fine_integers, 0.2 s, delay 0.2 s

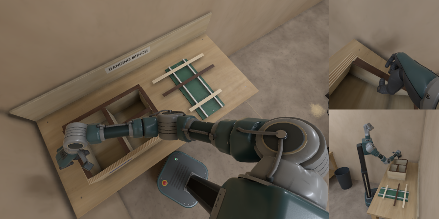R 578 135 950, -1 1 -100, 46 89 0, 22, tips 16 21 107, 17 72 107, 7 44 74, -10 40 66, -22 39 59. Base. Camera 275 -32 1645, 12 -30 -95, -88 -48 4
57765,13514,94997,-7447,-30353,-104,2175,1646,2126,10681,1679,7243,10735,665,4358,7373,-959,4003,6574,-2163,3904,5930,0,0,0

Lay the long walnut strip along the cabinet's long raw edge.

52826,16068,94900,-7359,-30466,-116,2166,1638,2120,10681,1601,7214,10756,667,4359,7384,-960,4002,6583,-2146,3906,5939,-11,-8,2
